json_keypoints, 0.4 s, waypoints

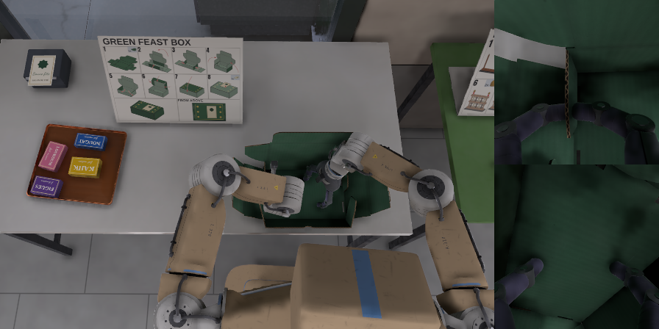R 416 -35 19, -13 25 -96, -89 -45 1, 76, tips 0 -47 146, 0 46 147. L 435 115 41, 51 12 -85, 9 -99 -9, 0, tips 0 2 128, 0 -13 128. Base. Camera 29 160 1297, 34 1 -94, 5 -100 1
{"right": {"points": [432.1, -65.1, 133.9, 459.2, -13.9, 18.3, 373.3, -57.0, 19.1], "thumb": [0.0, -46.8, 146.1], "index": [0.0, 45.9, 146.5]}, "left": {"points": [372.9, 100.1, 142.5, 435.5, 105.0, 39.8, 433.6, 124.9, 41.5], "thumb": [0.0, 2.4, 128.3], "index": [0.0, -12.6, 128.3]}, "base": [0.0, 0.0, 0.000]}

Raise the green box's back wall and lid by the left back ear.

{"right": {"points": [427.4, -66.6, 142.3, 451.9, -16.6, 27.5, 374.0, -54.1, 27.1], "thumb": [0.0, -46.0, 146.8], "index": [0.0, 36.4, 148.3]}, "left": {"points": [375.7, 99.5, 136.9, 437.6, 104.2, 33.8, 435.8, 124.4, 35.6], "thumb": [0.0, -12.4, 116.7], "index": [0.0, 10.6, 114.5]}, "base": [0.1, 0.0, 0.000]}
